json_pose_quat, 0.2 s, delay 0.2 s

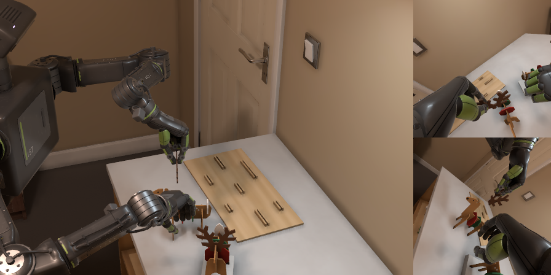R 505 -112 938, 24 24 -94, 0 97 25, 22, tips 15 28 124, 21 65 125, 4 65 125, -12 66 122, -28 68 109. L 472 38 1028, 12 -15 -98, -94 -35 -6, 0, tips 15 -39 124, 16 -53 125, 7 -45 65, -10 -41 59, -22 -41 53. Base. Camera 793 -1266 1947, -15 83 -53, 98 19 1
{"right": {"position": [0.505, -0.112, 0.938], "rotation": [0.122, 0.013, 0.985, 0.124], "gripper": 0.022, "thumb": [0.015, 0.028, 0.124], "index": [0.021, 0.065, 0.125], "middle": [0.004, 0.065, 0.125], "ring": [-0.012, 0.066, 0.122], "little": [-0.028, 0.068, 0.109]}, "left": {"position": [0.472, 0.038, 1.028], "rotation": [0.028, 0.816, -0.570, 0.090], "gripper": 0.000, "thumb": [0.015, -0.039, 0.124], "index": [0.016, -0.053, 0.125], "middle": [0.007, -0.045, 0.065], "ring": [-0.010, -0.041, 0.059], "little": [-0.022, -0.041, 0.053]}, "base": [0.000, 0.000, 0.000]}

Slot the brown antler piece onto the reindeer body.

{"right": {"position": [0.504, -0.112, 0.937], "rotation": [0.122, 0.013, 0.985, 0.123], "thumb": [0.016, 0.029, 0.124]}, "left": {"position": [0.439, 0.018, 1.021], "rotation": [0.032, 0.811, -0.578, 0.085], "thumb": [0.016, -0.046, 0.122], "index": [0.017, -0.047, 0.123], "ring": [-0.011, -0.041, 0.059], "little": [-0.021, -0.041, 0.052]}}
